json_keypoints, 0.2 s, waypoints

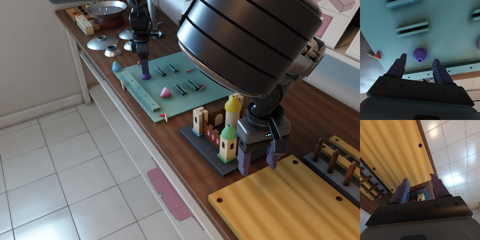R 300 -340 221, 0 0 -100, -99 -11 0, 57. L 105 463 61, 1 0 -100, -5 -100 0, 68. Base. Camera 67 -816 748, 11 78 -61, 98 -17 -4
{"right": {"points": [300.1, -340.5, 341.5, 339.0, -336.2, 221.6, 262.0, -344.7, 221.3]}, "left": {"points": [103.9, 463.1, 180.6, 103.1, 419.2, 60.7, 107.2, 506.8, 60.6]}, "base": [0.0, 0.0, 0.000]}

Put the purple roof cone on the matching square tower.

{"right": {"points": [300.0, -340.5, 341.5, 338.8, -336.1, 221.6, 261.8, -344.6, 221.4]}, "left": {"points": [103.1, 462.6, 160.6, 102.4, 418.5, 40.7, 106.5, 506.1, 40.6]}, "base": [-0.1, 0.0, 0.000]}
